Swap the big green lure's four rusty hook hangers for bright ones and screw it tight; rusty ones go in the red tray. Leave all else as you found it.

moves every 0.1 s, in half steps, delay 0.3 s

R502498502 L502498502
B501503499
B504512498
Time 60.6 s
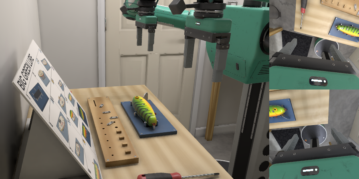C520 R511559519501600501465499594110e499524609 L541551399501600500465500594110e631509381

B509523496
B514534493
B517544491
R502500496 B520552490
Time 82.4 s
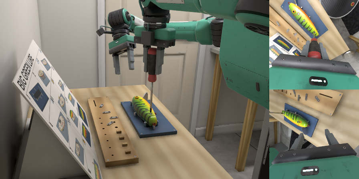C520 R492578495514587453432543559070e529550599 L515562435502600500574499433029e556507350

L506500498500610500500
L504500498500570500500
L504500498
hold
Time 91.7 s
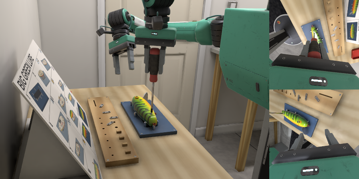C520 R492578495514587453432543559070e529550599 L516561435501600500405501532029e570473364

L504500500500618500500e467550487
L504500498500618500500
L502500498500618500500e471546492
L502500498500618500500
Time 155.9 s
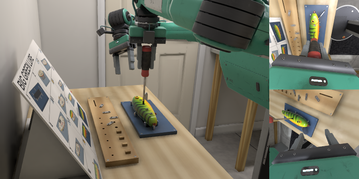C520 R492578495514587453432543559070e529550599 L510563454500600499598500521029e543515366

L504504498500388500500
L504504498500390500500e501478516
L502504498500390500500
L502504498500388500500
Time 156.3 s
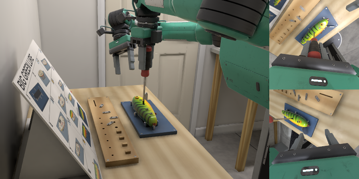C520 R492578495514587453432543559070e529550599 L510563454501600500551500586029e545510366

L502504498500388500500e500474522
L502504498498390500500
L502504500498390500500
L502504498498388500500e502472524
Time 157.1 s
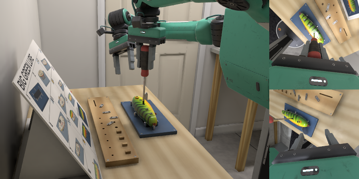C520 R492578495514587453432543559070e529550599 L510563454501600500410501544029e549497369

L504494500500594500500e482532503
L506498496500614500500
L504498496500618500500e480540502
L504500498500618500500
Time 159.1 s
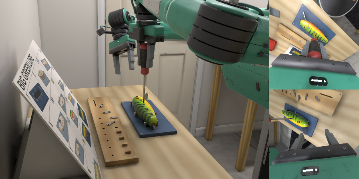C520 R492578495514587453432543559070e529550599 L510562454501600500560499420029e542521366

L504500500500610500500e499482510
L504498500500568500500
L504498500502526500500
hold
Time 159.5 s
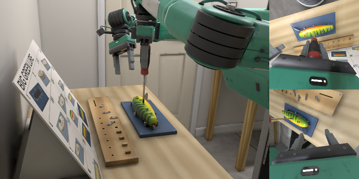C520 R492578495514587453432543559070e529550599 L510562454501600499476500403029e541523367

hold
L504504498
L506510498
L504510498
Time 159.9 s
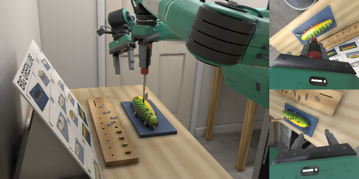C520 R492578495514587453432543559070e529550599 L510562454501600500456501410029e541521367

L504508498500492500500
L504506498500450500500e497492510
L506504498498406500500
L504504498500384500500
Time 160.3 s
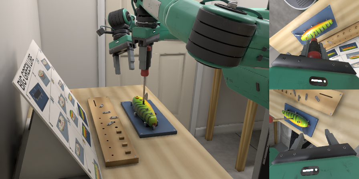C520 R492578495514587453432543559070e529550599 L510563454501600500457500410029e541522366

L504504498500380498500e497488512
L504504498500380498500
L504504498500382498500e499482512
L504504498500380498500
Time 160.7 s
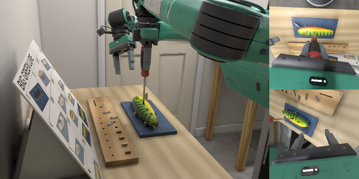C520 R492578495514587453432543559070e529550599 L510563454500600500524500403029e542519366

L504504498500380500500e501478512
L506504498500380500500
L504504498500380500500e499478516
L504504498500380498500
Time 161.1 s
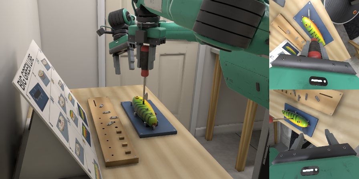C520 R492578495514587453432543559070e529550599 L510563454501600500590500457029e543515366

L504504498500380498500e499476518
L504504498500380500500
L504504498498380500500e502474520
L504504498498380498500
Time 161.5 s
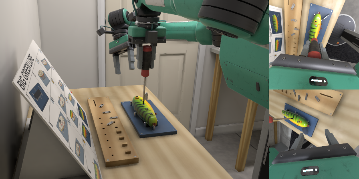C520 R492578495514587453432543559070e529550599 L510563454500600500590500544029e545509366

L504504498500380498500e502470524
L504504498500380500500
L504504498498380500500
L504504500498380500500e504468530
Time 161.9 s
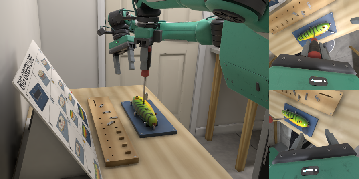C520 R492578495514587453432543559070e529550599 L510563454501600500523500597029e548502367

L504504498498380498500
L504504498500380498500e507466532
L504502498500388500500
L504496498498430500500
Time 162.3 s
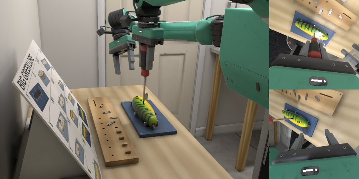C520 R492578495514587453432543559070e529550599 L510563454501600500438500579029e551494369

L504488498498482500500
L504488498498546500500
L504494498500594500500e474538500
L504500498500614498500
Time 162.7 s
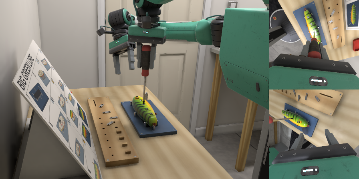C520 R492578495514587453432543559070e529550599 L510563454501600500404500527029e554486372

L504500498500616500500e472546498
L504500498500618500500
L504498498500618500500e476544502
L502500496500618500500
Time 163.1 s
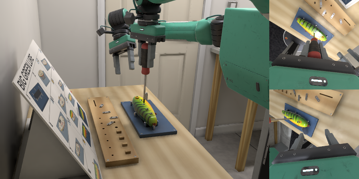C520 R492578495514587453432543559070e529550599 L511562454501600500442501581029e552491370

L502500496500618500500e478540506
L502500498500618500500
L504500500500620500500e481538508
L504500498500618500500
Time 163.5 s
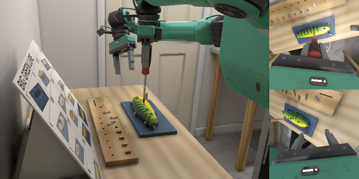C520 R492578495514587453432543559070e529550599 L510561454501600500527500596029e548500367

L502500498500618500500e483534509
L502500498500618500500
L502500500500618500500e483532511
L502500500500620502500
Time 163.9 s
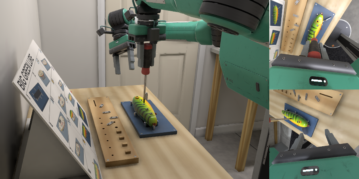C520 R492578495514587453432543559070e529550599 L510561453501600500592499540029e546507366

L502500500500620502500
L502500500500618500500e487528513
L502500500500618500500
L502498500500618500500e487524515
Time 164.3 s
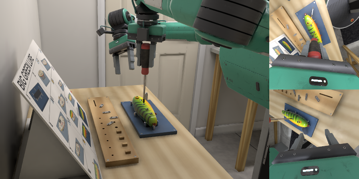C520 R492578495514587453432543559070e529550599 L510562454501600500588499453029e544513366

L504500498500618500500
L504500500500618500500e489526511
L504500500500612500500
L502498500500570500500
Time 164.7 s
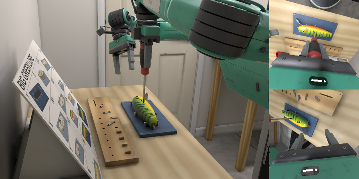C520 R492578495514587453432543559070e529550599 L510561454501600499519499402029e542518366

hold
hold
hold
L504504498
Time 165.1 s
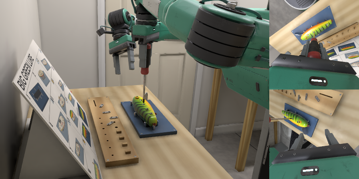C520 R492578495514587453432543559070e529550599 L510561454501600499457500410029e541522367

L504510498502502500500
L504510500
L504508498500492500500
L504506498500450500500e497492510
L504506498500406500500
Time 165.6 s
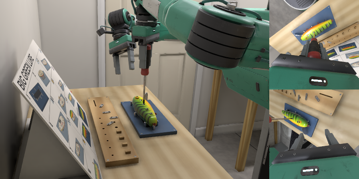C520 R492578495514587453432543559070e529550599 L510562454501600499457500410029e541523367

L504504498500384500500
L504504498500380500500e499484510
L504504496500380498500
L504504498500380498500
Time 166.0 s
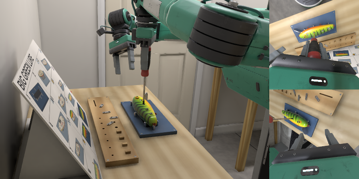C520 R492578495514587453432543559070e529550599 L510563454500600500490500400029e542522366

L504504498500380500500e499480512
L504504498500380500500
L504504498500380498500e499480514
L504504498500380498500
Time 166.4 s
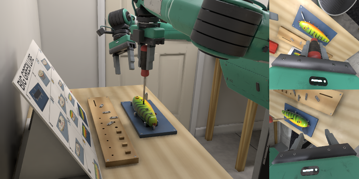C520 R492578495514587453432543559070e529550599 L510563454500600500571500430029e543518366

L504504498498380500500e499478516
L504504498498380500500
L504504498500380500500e501472518
L504504498500380500500
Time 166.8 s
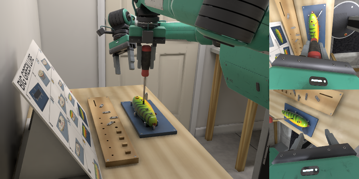C520 R492578495514587453432543559070e529550599 L510563454501600500600499500029e544512365

L504504498500380498500
L502504498498380498500e500474522
L502504498498380498500
L504504498498382500500e502470526
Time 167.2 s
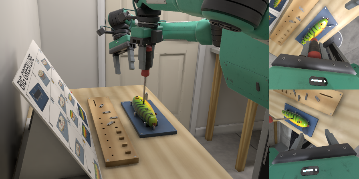C520 R492578495514587453432543559070e529550599 L511563454500600500553500585029e547505366

L504504498498380500500
L504504498498380500500e504468528
L504504498498380500500
L504502498498388500500e504468530
